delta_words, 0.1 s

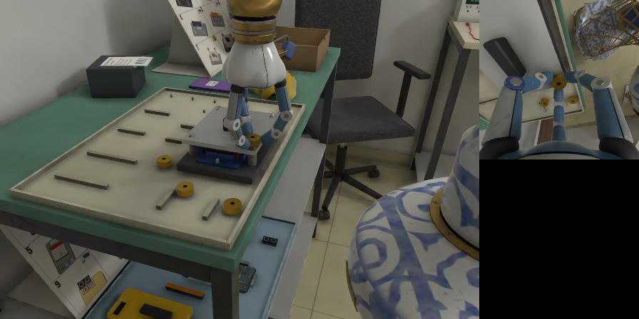R 20 275 541, 0 100 0, 37 0 -93, 24, tips 0 -20 146, 17 10 145, -18 10 146. Base. Camera 1208, 0 51 86, 100 1 0

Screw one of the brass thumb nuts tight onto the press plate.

R away 1 tipaway 0 open 4t500498500i501501500m498501500 B500500500
